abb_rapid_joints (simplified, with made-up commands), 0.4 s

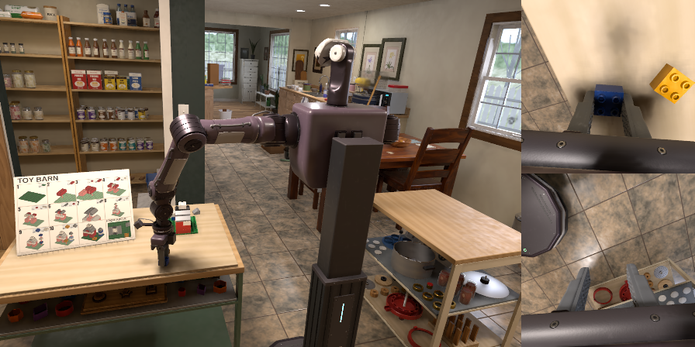R joints 80 39 -100 85 -73 -6 63, 509 -203 123, 0 0 -100, 96 -30 0, 44. L joints 73 110 -129 93 -35 3 -40, 128 600 35, 0 0 -100, 93 -38 0, 30. Torso joints 887. Base. Camera -1032 598 789, 90 -28 -33, -28 -96 5
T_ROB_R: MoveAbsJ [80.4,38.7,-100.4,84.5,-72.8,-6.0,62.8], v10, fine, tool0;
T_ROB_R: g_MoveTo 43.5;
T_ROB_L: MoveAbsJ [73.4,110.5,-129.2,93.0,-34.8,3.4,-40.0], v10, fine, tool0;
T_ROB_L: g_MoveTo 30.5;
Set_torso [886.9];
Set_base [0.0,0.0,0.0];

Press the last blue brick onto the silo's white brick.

T_ROB_R: MoveAbsJ [80.3,38.6,-100.5,84.3,-72.7,-6.0,62.7], v10, fine, tool0;
T_ROB_L: MoveAbsJ [70.9,117.2,-110.8,101.0,-50.8,1.8,-37.2], v300, fine, tool0;
T_ROB_L: g_MoveTo 0.0;
Set_base [0.1,0.0,0.0];
